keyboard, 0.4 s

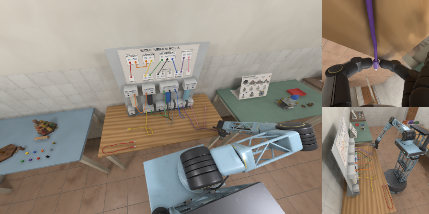R 693 1089 520, 51 85 11, 53 -41 74, 15, tips 0 -18 158, 30 125 157, 0 19 158, -30 125 157. Base. Head -16 50. Camera 1887, 0 77 64, 100 0 0

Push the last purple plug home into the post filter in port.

> x5 thumb 0 2 -2 index 0 -2 2 middle 0 -5 -2 ring 0 -1 1
